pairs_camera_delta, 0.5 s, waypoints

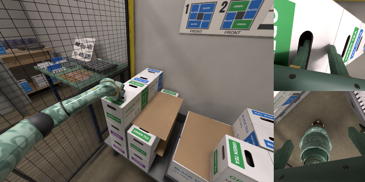R 474 252 78, -1 84 55, 54 46 -71, 110. L -100 20 714, 21 18 96, 38 -92 9, 36. Base. Head 17 33. Camera 996, 0 -84 -55

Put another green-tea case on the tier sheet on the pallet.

R: position x=+0 y=+0 z=+0 | L: position x=+0 y=-2 z=+0 rotation rx=+2.1 ry=+1.3 rz=-1.0 grip=-7 | base forward=+0 left=+0 turn_left=+0.0 | head pan=-0.1 tilt=-0.2
